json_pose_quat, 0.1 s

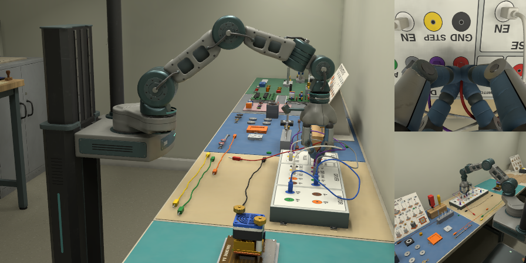R 659 -42 89, 1 0 -100, 70 71 1, 2, tips 0 -8 156, 10 0 156, 0 12 157, -10 0 157. Base. Camera 618 -1551 525, -21 95 -24, 98 22 1
{"arm": {"position": [0.659, -0.042, 0.089], "rotation": [0.004, 0.378, 0.926, 0.002], "gripper": 0.002, "thumb": [0.000, -0.008, 0.156], "index": [0.010, 0.000, 0.156], "middle": [0.000, 0.012, 0.157], "ring": [-0.010, 0.000, 0.157]}, "base": [0.000, 0.000, 0.000]}

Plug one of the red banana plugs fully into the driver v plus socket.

{"arm": {"position": [0.657, -0.041, 0.080], "rotation": [0.002, 0.377, 0.926, 0.002], "gripper": 0.000, "thumb": [0.000, 0.001, 0.151], "index": [-0.006, 0.000, 0.147], "middle": [0.000, -0.007, 0.146], "ring": [0.009, 0.000, 0.146]}}
